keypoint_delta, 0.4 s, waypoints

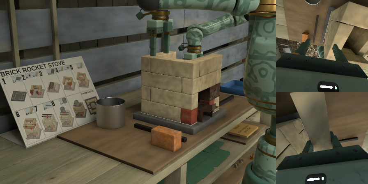R 270 381 1625, 0 100 -1, 61 1 79, 49. L 83 203 1287, 0 100 0, 62 0 78, 76. Base. Camera 528, 0 27 96, 100 0 0

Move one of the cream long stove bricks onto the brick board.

R496567507506500509493500493 L532506555501501499501501499 B500500500
